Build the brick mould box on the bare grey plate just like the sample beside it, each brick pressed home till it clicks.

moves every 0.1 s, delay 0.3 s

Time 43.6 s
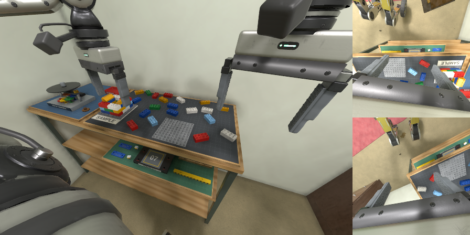C537 R536534294500600500416500554110e588490245 L455541325500600500416500554110e397497283

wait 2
L500500502501500500500
L500501504503499499500
L500502507504499498500
L500501510506499497500
L500501513508499496500
L501502515509499496500
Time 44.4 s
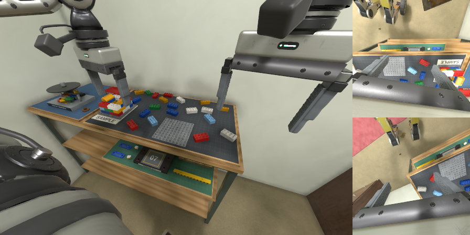C537 R536534294500600500416500554110e588490245 L455541326501600504415499553110e396498283

L501501517511499495500
L502499520513499494500
L504498522514499494500e493515500
L506497524515500493500e493517502
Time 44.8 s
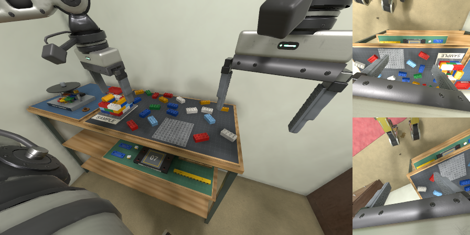C537 R536534294500600500416500554110e588490245 L455542333508598518414497551110e393502282

L508494525517500492500e492519501
L509490526519501492500e493520502
L512486526520502491500e494521503
L516482525521503490500e496520505
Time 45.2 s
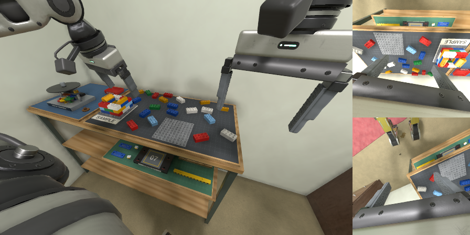C537 R536534294500600500416500554110e588490245 L457540344518590540413495550110e390509282

L520478523523505490500e497522507
L523472521524506490500e497522508
L527466517525508489500e500520510
L531459512528510489500e503518512
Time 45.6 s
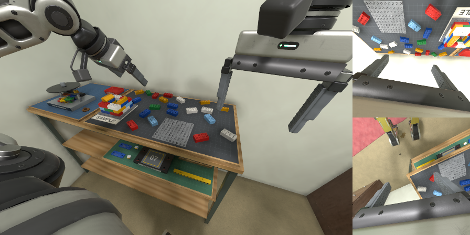C537 R536534294500600500416500554110e588490245 L464532355532569565415490552110e388519285

L535451508531512489500e504518515
L538443503534514489500e508515519
L540439496536516490500e510512521
L539441490538517493500e511509521
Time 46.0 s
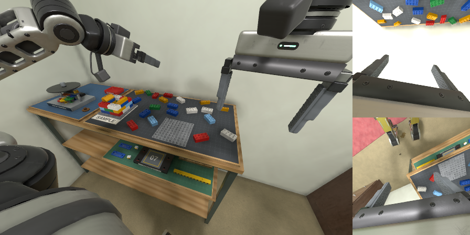C537 R536534294500600500416500554110e588490245 L477514361551531580421480558110e389527291

L537446486538518495500
L535455481537518498500
L533466476537517501500e515503518
Re500499500 L533477472537516504500e514499517
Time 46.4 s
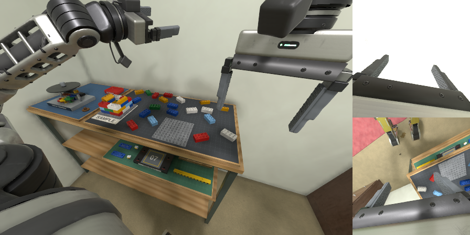C537 R536533294500600500416500554110e588490245 L495489357572481567433454559110e394531300

L533488468536517507500
L534498463538518510500
L533512463536518512500
L530523463534517514500
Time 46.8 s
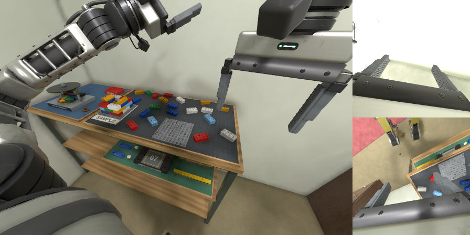C537 R536534294500600500416500554110e588490245 L510478345587459529450423540110e400531308

L527533465534517516500
L523542469533518518500
L517548474531517520500
L510552480530516522500
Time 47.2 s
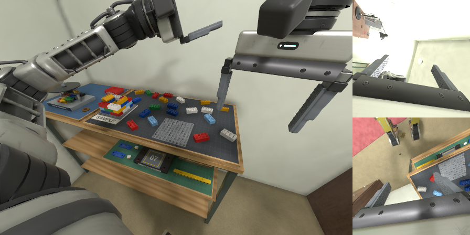C537 R536534294500600500416500554110e588490245 L523487329596476486476403501110e408528315

L504553488529515524500e515484508
L498553496527513525500e515480506
L491550503525512525500e514480504
L485545510524511526500e514480503
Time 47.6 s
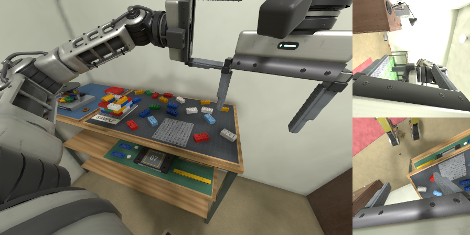C537 R536534294500600500416500554110e588490245 L529510320590521461503409460110e415523320

L480539515522509526500e513481502
L476532519520507525500e512482501
L472525521518505525500e510482499
L471519523516503524500e510482498
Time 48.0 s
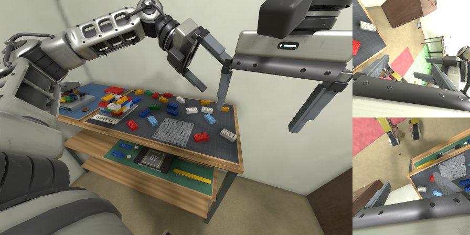C537 R536534294500600500416500554110e588490245 L523530324566566464525435428110e421515322

L471512523515502522500e509483497
L471507521513501520500e508484497
L473502519511500518500e507486497
L476499517509500516500e507488497
